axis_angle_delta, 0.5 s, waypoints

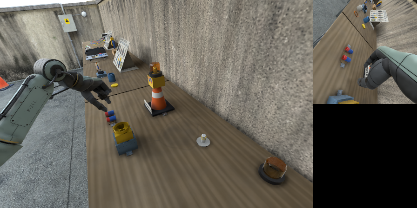R 429 368 153, 44 -11 -89, 20 98 -2, 28, tips 19 24 149, 20 89 150, 8 52 90, -13 49 80. Base. Camera 559 -261 503, 14 84 -53, 97 -22 -9

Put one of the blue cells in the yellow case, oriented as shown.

position: -3.7 11.4 -5.9; rotation: 0.03 -0.63 0.78 22.5; gripper: 2.7; thumb: 0.0 0.1 0.0; index: 0.0 0.0 0.0; middle: 0.0 0.0 0.0; ring: 0.0 0.0 0.0
